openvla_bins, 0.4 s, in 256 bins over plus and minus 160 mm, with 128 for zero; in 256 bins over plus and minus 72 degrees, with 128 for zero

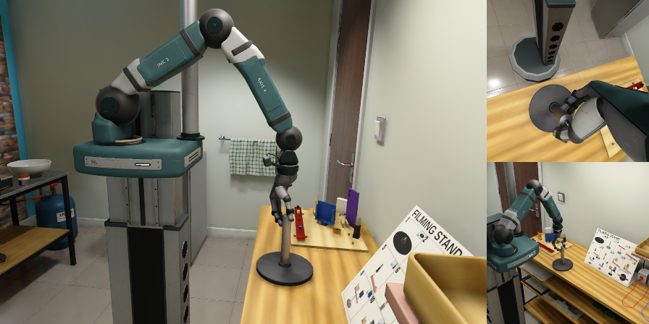R 124 168 880, 21 90 -37, -31 42 85, 34, tips 15 19 124, 24 67 125, 7 71 125. Base. Camera 511, 2 -98 -21

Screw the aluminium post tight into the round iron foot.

131 128 128 126 208 146 44 129 137 126 128 126 127 128 123 127 128 128 128
